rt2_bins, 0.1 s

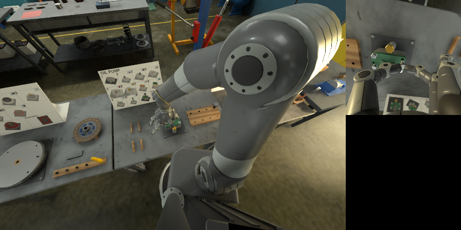R 327 253 113, 0 0 -100, -50 87 0, 5, tips 0 -16 158, 30 102 174, 0 12 160, -30 94 176. Base. Head 8 60. Camera 6 166 791, 50 7 -87, 14 -99 0

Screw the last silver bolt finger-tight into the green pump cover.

0 128 128 128 128 128 128 255 128 128 128 128 128 128 128 128 128 128 128 128 128 128 128 128 128
